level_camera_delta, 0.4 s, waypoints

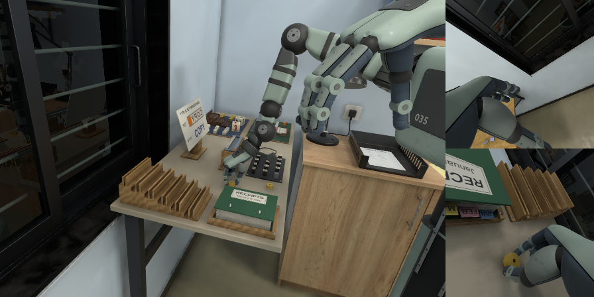R 69 474 809, 0 100 -1, -97 0 -23, 9, tips 12 24 105, 13 55 106, 5 37 53, -8 35 48. L 131 70 254, 0 100 0, 99 0 15, 81, tips 13 10 103, 18 -89 104, 3 -89 105, -11 -90 102. Base. Camera 1315, 3 40 92, 100 -8 0

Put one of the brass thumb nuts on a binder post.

R499452480501464500491t503515495i502486495m500500500r500501499 L500500500500500500500 B500500500
